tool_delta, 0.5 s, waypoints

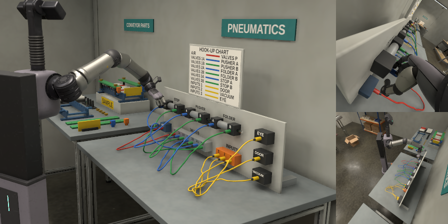R -24 457 2063, 31 94 15, 45 0 -89, 22, tips 13 15 90, 13 64 91, 5 36 63, -9 34 56. Base. Camera 1488, 0 23 97, 100 -1 0

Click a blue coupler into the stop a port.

R485504492500500500501t500500500i500500500m500501501r500499501 B500500500
